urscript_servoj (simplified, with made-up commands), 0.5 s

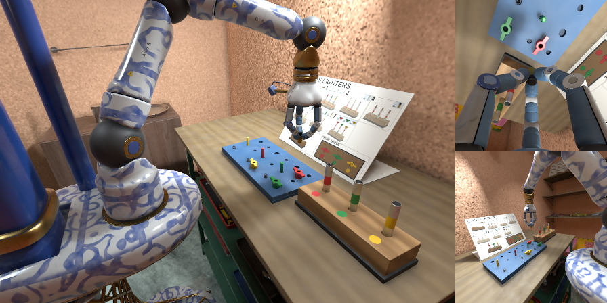R joints -34 31 -55 95 28 68 -29, 520 -49 182, 0 1 -100, 100 1 0, 7, tips 0 -10 146, 11 7 146, -10 6 146. Torso joints 527. Base. Camera 102 -544 456, 33 83 -45, 92 -40 -6
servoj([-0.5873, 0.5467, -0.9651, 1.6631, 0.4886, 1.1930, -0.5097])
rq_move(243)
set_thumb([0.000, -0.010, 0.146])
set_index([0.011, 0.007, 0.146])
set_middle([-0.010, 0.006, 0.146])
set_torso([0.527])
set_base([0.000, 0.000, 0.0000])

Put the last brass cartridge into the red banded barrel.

servoj([-0.3202, 0.6037, -0.9441, 1.5350, 0.5073, 1.2660, -0.7079])
rq_move(255)
set_thumb([0.000, -0.002, 0.142])
set_index([0.000, 0.000, 0.139])
set_middle([-0.001, 0.001, 0.140])
set_torso([0.526])
set_base([0.000, 0.000, -0.0001])
